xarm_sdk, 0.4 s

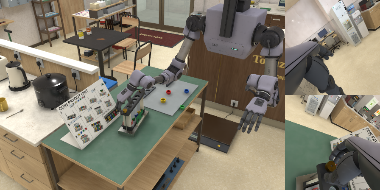R 547 -391 202, -1 -1 -100, 92 -39 -1, 35, tips 15 22 124, 23 72 125, 5 72 125, -11 40 65, -27 38 59. L 470 294 367, 33 -4 -94, -94 -3 -33, 96, tips 15 12 123, 26 -105 124, 5 -106 125, -16 -106 122, -40 -102 103. Base. Camera 1458 512 1116, -65 -54 -53, -63 78 -3
right.set_servo_cartesian([547.0, -391.2, 201.9, -179.5, 1.0, 66.8])
right.set_gripper_position(313)
right.move_thumb(15.2, 21.5, 124.4)
right.move_index(22.7, 71.7, 125.3)
right.move_middle(5.0, 72.1, 125.1)
right.move_ring(-11.3, 40.3, 65.0)
right.move_little(-27.1, 37.9, 58.7)
left.set_servo_cartesian([470.3, 293.6, 367.0, -160.5, -2.4, -89.3])
left.set_gripper_position(850)
left.move_thumb(15.0, 12.0, 123.1)
left.move_index(25.9, -105.4, 124.4)
left.move_middle(5.0, -106.2, 125.3)
left.move_ring(-16.1, -106.3, 121.7)
left.move_little(-39.7, -102.0, 103.2)
base.move(0.0, 0.0, 0.0)

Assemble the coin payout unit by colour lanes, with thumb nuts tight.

right.set_servo_cartesian([547.1, -390.8, 202.8, -179.7, -0.3, 119.5])
right.set_gripper_position(316)
right.move_thumb(15.3, 21.4, 124.4)
right.move_index(23.2, 71.7, 125.2)
right.move_middle(5.0, 72.3, 125.2)
right.move_ring(-11.4, 40.4, 65.5)
right.move_little(-27.2, 38.0, 58.8)
left.set_servo_cartesian([470.4, 293.5, 367.0, -160.4, -2.4, -89.3])
base.move(-0.1, 0.1, 0.0)
